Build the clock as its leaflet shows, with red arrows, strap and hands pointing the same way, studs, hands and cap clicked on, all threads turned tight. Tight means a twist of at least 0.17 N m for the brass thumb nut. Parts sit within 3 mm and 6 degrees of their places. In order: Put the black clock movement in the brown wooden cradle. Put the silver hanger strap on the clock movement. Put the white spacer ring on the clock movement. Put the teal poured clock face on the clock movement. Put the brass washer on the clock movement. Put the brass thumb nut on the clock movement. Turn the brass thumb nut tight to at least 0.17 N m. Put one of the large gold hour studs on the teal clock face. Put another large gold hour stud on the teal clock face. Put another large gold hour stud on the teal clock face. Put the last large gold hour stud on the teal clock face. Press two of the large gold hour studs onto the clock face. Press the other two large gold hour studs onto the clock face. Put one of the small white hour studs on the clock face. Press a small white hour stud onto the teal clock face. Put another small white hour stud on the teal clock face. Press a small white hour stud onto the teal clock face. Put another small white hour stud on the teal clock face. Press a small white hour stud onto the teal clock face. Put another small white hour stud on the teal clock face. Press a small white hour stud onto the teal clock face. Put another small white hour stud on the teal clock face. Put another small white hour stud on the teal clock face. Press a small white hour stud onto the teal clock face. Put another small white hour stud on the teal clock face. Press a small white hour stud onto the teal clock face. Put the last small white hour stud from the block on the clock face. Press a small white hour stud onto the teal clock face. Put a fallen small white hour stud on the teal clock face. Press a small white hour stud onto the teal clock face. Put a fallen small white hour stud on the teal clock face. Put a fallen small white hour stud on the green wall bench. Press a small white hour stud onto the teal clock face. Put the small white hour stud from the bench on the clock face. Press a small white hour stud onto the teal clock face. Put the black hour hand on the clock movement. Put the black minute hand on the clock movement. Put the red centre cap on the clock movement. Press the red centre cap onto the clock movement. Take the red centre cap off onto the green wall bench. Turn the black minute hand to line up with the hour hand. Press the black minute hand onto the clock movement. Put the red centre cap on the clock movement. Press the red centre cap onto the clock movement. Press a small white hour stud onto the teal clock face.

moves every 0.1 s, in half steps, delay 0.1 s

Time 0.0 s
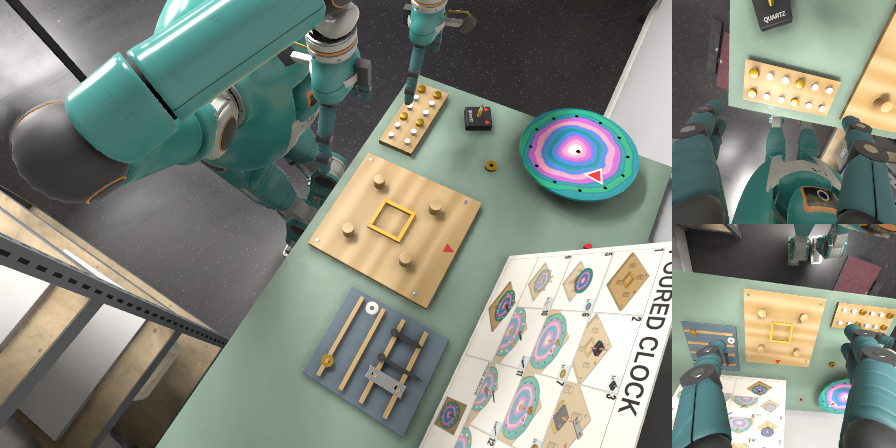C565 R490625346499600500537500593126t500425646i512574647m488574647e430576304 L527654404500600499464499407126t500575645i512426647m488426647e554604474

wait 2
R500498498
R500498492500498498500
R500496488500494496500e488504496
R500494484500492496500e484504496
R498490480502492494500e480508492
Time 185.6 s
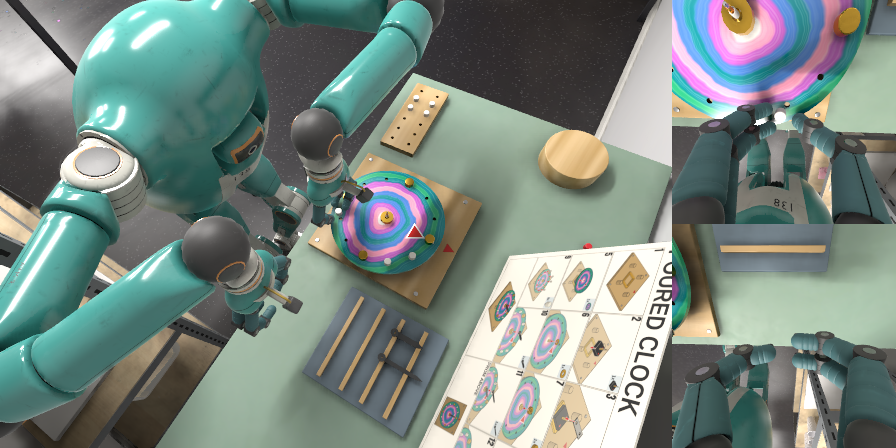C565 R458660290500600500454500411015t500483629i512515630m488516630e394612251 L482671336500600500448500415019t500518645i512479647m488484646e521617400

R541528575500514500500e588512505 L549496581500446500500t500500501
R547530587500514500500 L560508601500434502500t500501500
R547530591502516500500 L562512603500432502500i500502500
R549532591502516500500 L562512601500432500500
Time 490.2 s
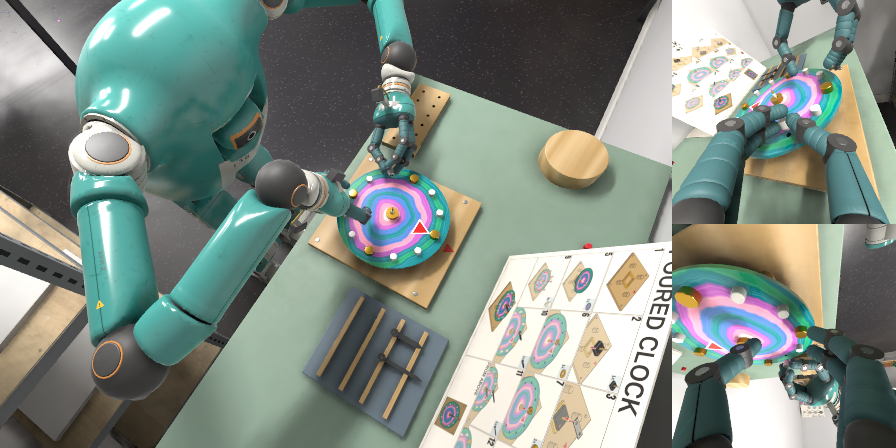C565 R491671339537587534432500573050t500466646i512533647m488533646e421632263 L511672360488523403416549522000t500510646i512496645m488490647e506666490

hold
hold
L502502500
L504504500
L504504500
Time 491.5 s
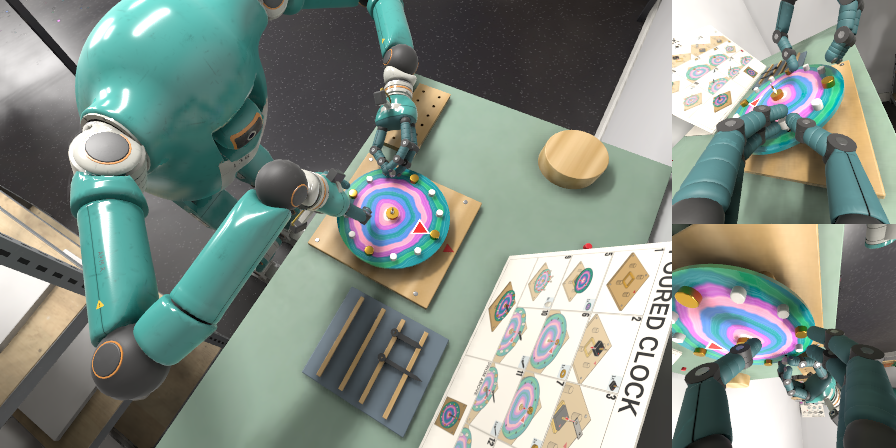C565 R491671339537587534432500573050t500466646i512533647m488533646e421632263 L512674360488523403416549522000t500510646i512496645m488490647e505668490

hold
hold
L498500500
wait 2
L500502500
hold
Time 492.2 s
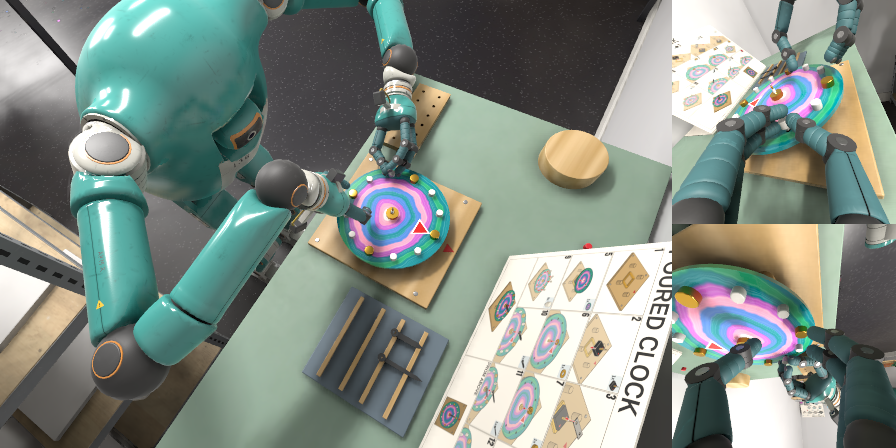C565 R491671339537587534432500573050t500466646i512533647m488533646e421632263 L512674360488523403416549522000t500510646i512496645m488490647e505668490

L500504500
hold
L500502500
L500502500
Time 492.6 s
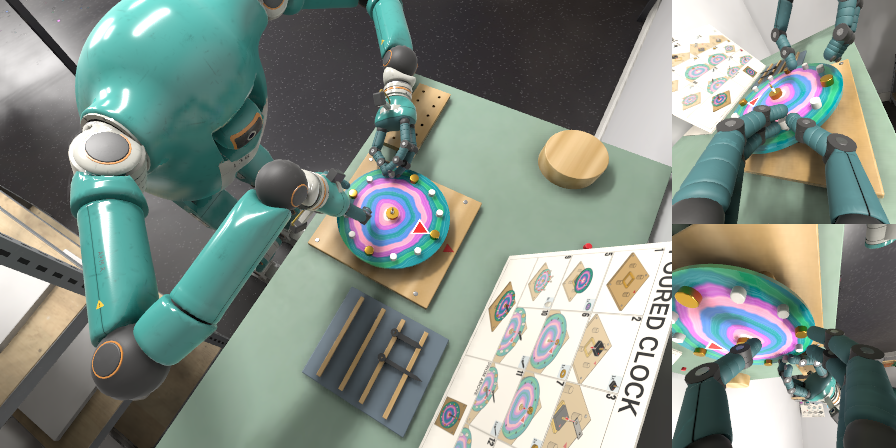C565 R491671339537587534432500573050t500466646i512533647m488533646e421632263 L512675360488523403416549522000t500510646i512496645m488490647e505668490

hold
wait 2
L500502500
hold
L500504500
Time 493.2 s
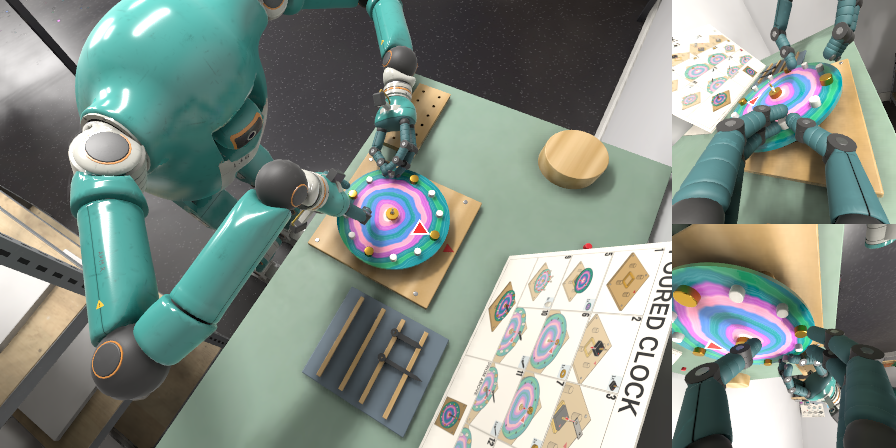C565 R491671339537587534432500573050t500466646i512533647m488533646e421632263 L512675360488523403416549522000t500510646i512496645m488490647e504668490

hold
hold
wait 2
L502504500502500502500
L502504500504500504500
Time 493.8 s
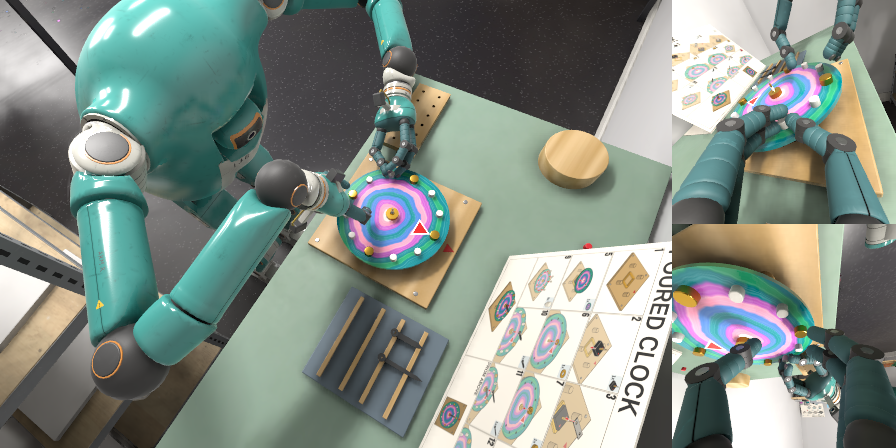C565 R491671339537587534432500573050t500466646i512533647m488533646e421632263 L511675360488523403416549522000t500510646i512496645m488489647e504668490

L502502500506500504500
L502502500506500504500
L500502500504500504500
L500500500504500504500
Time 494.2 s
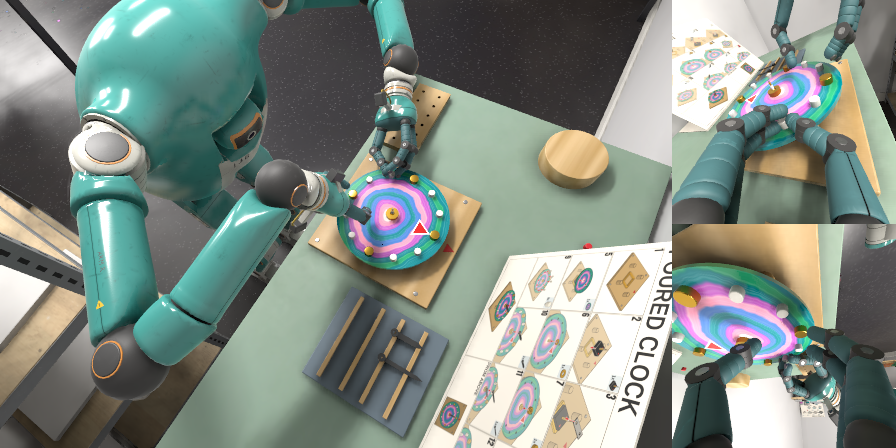C565 R491671339537587534432500573050t500466646i512533647m488533646e421632263 L512675360487526404414546524000t500510646i512496645m488489647e505667490

L500500500504500502500
L500500500504500502500m500507497
hold
hold
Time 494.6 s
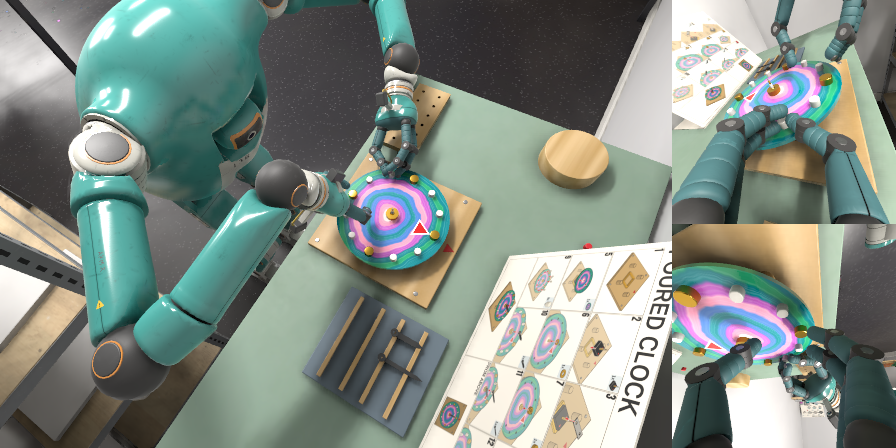C565 R491671339537587534432500573050t500466646i512533647m488533646e421632263 L512675360487528405413543525000t500510646i512496645m488489647e506665489

Lm500508497
hold
Lt500495497
hold
Lt500496498m500506498
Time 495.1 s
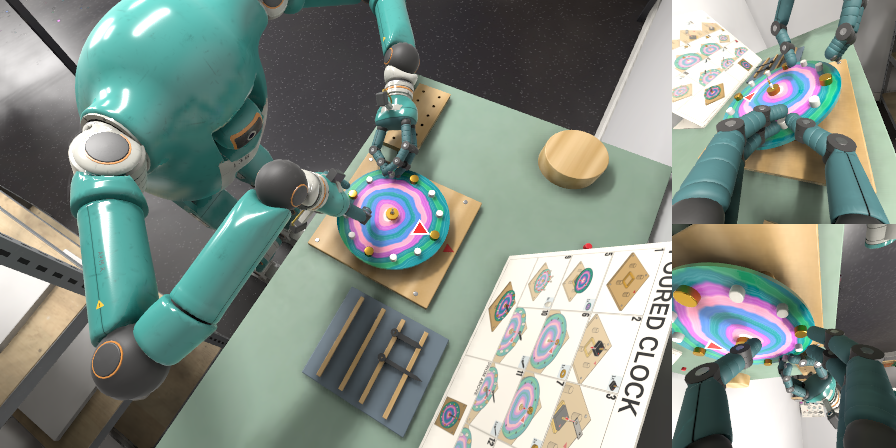C565 R491671339537587534432500573050t500466646i512533647m488533646e421632263 L512675360487528405413543525000t500510646i512496645m488489647e507665489

Lt500499500m500502499
Lt500501501i500499500m500499500
Lt500502500i500497500m500498500
Lt500504500i500496500m500497500
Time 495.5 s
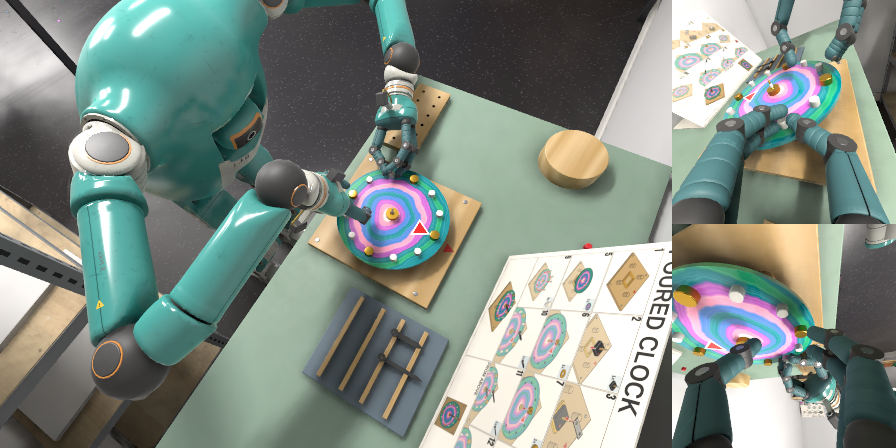C565 R491671339537587534432500573050t500466646i512533647m488533646e421632263 L512675360487528405413543525002t500511646i512496645m488488648e506665489

L500500498t500505500i500495500m500496500
Lt500510500i500490501m500493499
L500500500t500510500i500490501m500496499
Lt500510500i500492501
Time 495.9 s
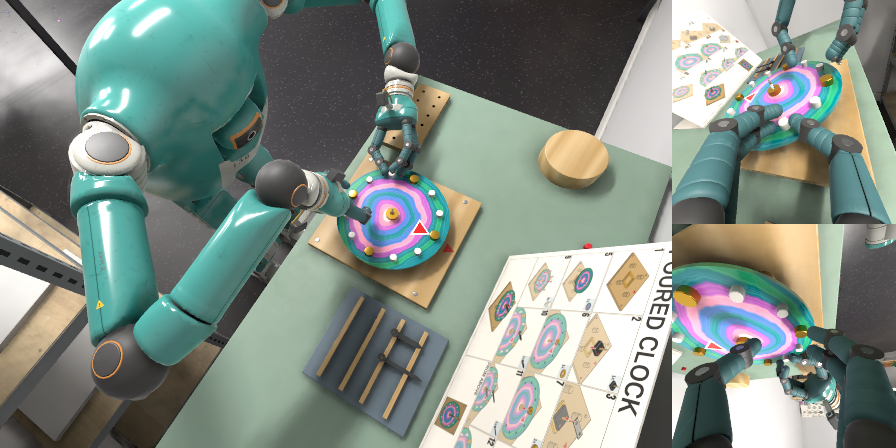C565 R491671339537587534432500573050t500466646i512533647m488533646e421632263 L512675360487528405413543525012t500515645i512488645m488483647e507665489

Lt500508501i500496501
Lt500507502i500498501
Lt500507502
L500502500
L498502500
L498500500t500506502
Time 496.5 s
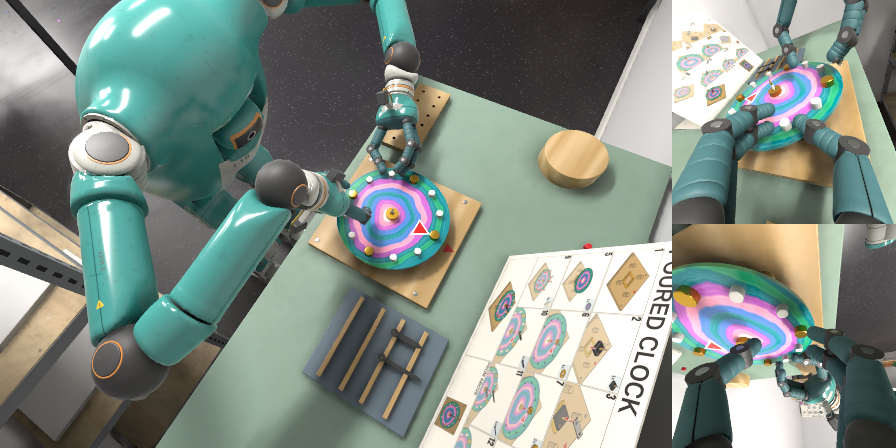C565 R491671339537587534432500573050t500466646i512533647m488533646e421632263 L512675360487528405413543525020t500519644i512482647m488482647e507665489

hold
L498500500t500505502
L498492500t500504502
L500484500t500503502
